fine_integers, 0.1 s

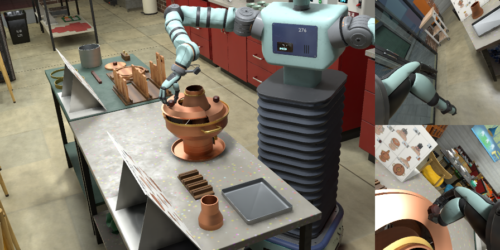R 483 -345 993, -1 4 -100, 83 -55 -3, 17, tips 12 25 104, 17 56 105, 3 54 104. L 413 519 983, 0 0 -100, -100 6 0, 81, tips 12 10 103, 18 -89 104, 4 -89 105. Base. Camera 1799 654 1687, -73 -52 -44, -55 83 -7
48281,-34470,99294,-27333,-14695,-78,1746,1220,2515,10410,1749,5618,10525,292,5424,10439,41328,51908,98348,-21486,22897,51,8060,1246,1020,10283,1756,-8910,10422,379,-8945,10524,0,0,0

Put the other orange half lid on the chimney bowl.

47984,-34213,99079,-27322,-14692,-74,257,1619,5016,9409,1651,3619,9825,334,4661,10155,41323,51913,98354,-21484,22898,49,8060,1331,1062,10301,1749,-8901,10427,383,-8943,10523,4,6,2
